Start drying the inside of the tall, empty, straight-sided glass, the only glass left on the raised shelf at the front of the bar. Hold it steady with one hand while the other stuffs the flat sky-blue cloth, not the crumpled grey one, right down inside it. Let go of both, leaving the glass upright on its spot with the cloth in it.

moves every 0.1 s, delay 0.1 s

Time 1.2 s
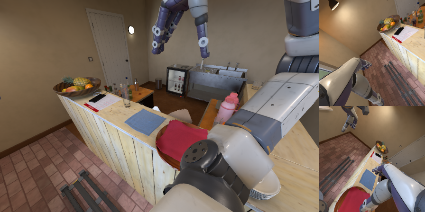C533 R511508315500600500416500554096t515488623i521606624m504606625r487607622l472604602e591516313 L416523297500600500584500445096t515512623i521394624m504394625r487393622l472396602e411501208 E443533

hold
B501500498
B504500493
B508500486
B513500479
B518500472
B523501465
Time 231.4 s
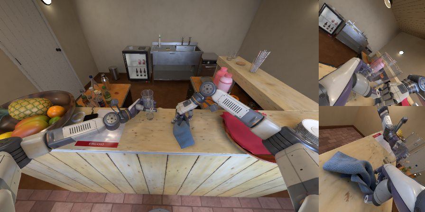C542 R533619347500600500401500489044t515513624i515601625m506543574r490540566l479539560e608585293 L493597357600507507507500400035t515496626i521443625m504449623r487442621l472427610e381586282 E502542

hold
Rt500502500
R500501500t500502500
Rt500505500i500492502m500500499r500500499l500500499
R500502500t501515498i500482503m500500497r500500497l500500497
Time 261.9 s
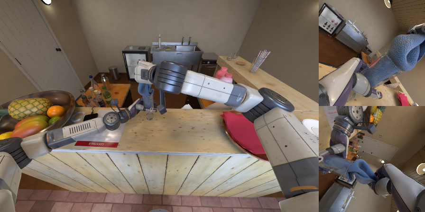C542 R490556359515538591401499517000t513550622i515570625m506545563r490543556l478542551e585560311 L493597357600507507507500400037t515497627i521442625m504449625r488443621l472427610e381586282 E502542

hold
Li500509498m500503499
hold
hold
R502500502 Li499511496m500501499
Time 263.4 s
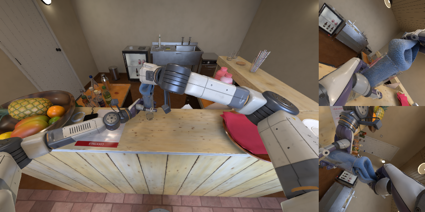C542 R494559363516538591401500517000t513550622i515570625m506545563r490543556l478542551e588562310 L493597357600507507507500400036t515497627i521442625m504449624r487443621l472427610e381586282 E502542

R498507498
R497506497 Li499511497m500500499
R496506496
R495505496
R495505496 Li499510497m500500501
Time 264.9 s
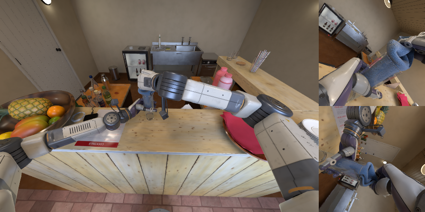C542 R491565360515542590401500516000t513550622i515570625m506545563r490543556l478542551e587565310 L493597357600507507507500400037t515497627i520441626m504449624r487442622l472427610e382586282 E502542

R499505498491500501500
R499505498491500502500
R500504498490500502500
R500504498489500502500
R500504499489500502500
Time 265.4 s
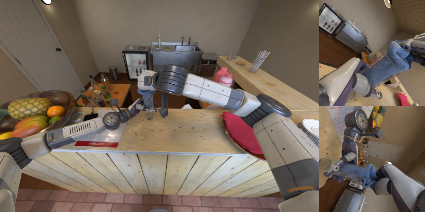C542 R491568358513556582401499516000t514550622i515570625m506545563r490543556l478542551e586565310 L493597357600507507507500400037t515497627i520441626m504449624r488442621l472427610e382586282 E502542

R499504499489500502500
R499504499490500502500
R499503499494500501500
Li500511496m500500499r500501500
hold
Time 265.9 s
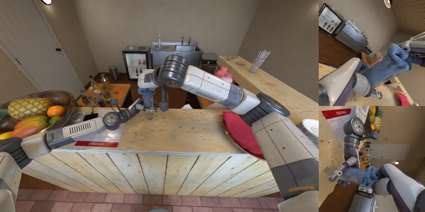C542 R491570357512569572401499517000t514550622i515570625m506545563r490543556l478542551e585564311 L493597357600507507507500400037t515497627i520441626m504449624r488442621l472427610e382586282 E502542

R500500500
hold
R500499500502500500500
R500496499506500499500 Li500509498m500500501r500502499
R499494497510500498500
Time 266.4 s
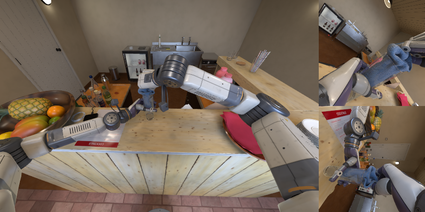C542 R491570357512569572401499517000t514550622i515570625m506545563r490543556l478542551e585564311 L493597357600507507507500400037t515497626i521442625m504448623r488442622l472427610e381586282 E502542

R499492496512500498500
R499492497512500498500 Li499511496m500502499
R500493497512500498500
R500493497512500497500
R499494496512500498500
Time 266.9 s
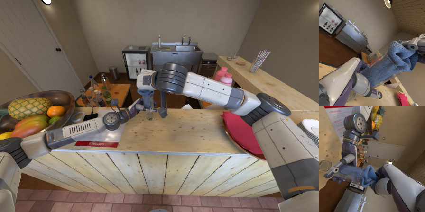C542 R490567356514554583401500516000t514550622i515570625m506545563r490543556l478542551e585564311 L493597357600507507507500400037t515497626i521442625m504449624r488443621l472427610e381586282 E502542

R499494494512500498500e500497500
R498496491512500498500
R498496490512500498500
R498497489511500498500
R498498489510500498500
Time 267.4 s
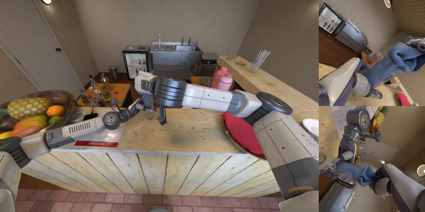C542 R490563353515536592401500517000t513550622i515570625m506545563r490543556l478542551e585563311 L493596357600507507507500400037t515497626i521442625m504449624r488443621l472427610e381585282 E502542

R499500489509500498500
R499502489507500499500
R499505489506500499500
R499505488504500499500
R499506489504500499500
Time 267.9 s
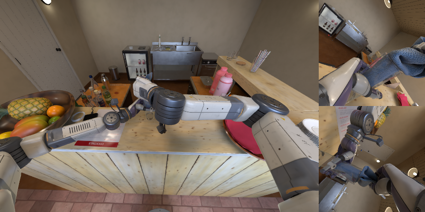C542 R489562348516522596401500517000t513550622i515570625m506545563r490543556l478542551e585565311 L493596357600507507507500400037t515497626i521442625m504449624r488443621l472427610e381585282 E502542

R500505491
R500503495502500500500
hold
hold
hold
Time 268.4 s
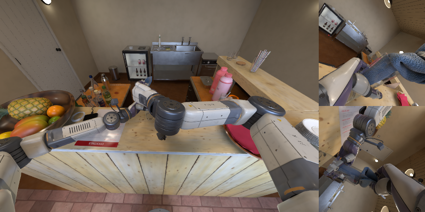C542 R489564344516517597401500517000t513550622i515570625m506545563r490543556l478542551e584567311 L493596357600507507507500400037t515497626i521442625m504449624r488443621l472427610e381585282 E502542

Rt503501500i502487498m500500503r500499502l500499501
Rt501469506i500511503m500499506r500499504l501498505
Rt502452504i500527501m500499510r500496507l501497506 Lt500490501i500509497m501500500
Rt501447499i500530499m500499508r500498508l501498506
Rt500466496i500522496m500500506l500499504
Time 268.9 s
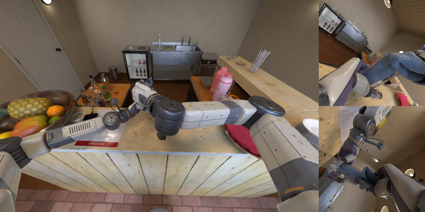C542 R489564344516518597401500517022t515525627i515581628m506544569r490541560l479540555e584567311 L493596357600507507507500400037t515497626i521442625m504449624r488443621l472427610e381585282 E502542

Rt500485497i500508498
Rt500501500i499500500m500500501
Rt500501500i500501499r500500501l500500501
hold
Rt500498500
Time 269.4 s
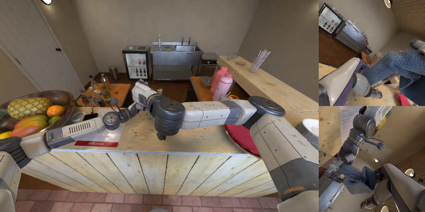C542 R489564344516518597401500517061t515495624i515599626m506543574r490540566l478539559e584567311 L493596357600507507507500400036t516496627i521442625m505448624r488443621l472427610e381585282 E502542

hold
hold
hold
hold
hold
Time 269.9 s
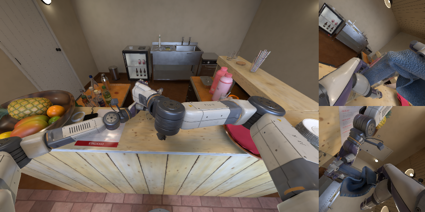C542 R489564344516518597401500517062t515493624i515596627m506543574r490540566l478539560e584567311 L493596357600507507507500400036t516496627i521442625m505448624r488443621l472427610e381585282 E502542

hold
hold
hold
Lm499500501
hold
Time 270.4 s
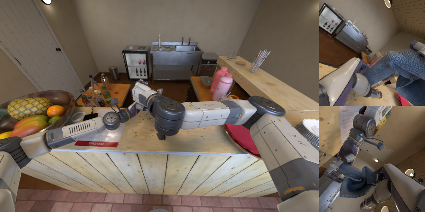C542 R489564344516518597401500517062t515493624i515596627m506543574r490540566l478539560e584567311 L493596357600507507507500400036t516496627i521442625m505448624r488443621l472427610e381585282 E502542

Lm499502499
hold
R500497501497500500500t500499500i500505499
R500489503490500501500
R500481505484500503500t500499500i500506499
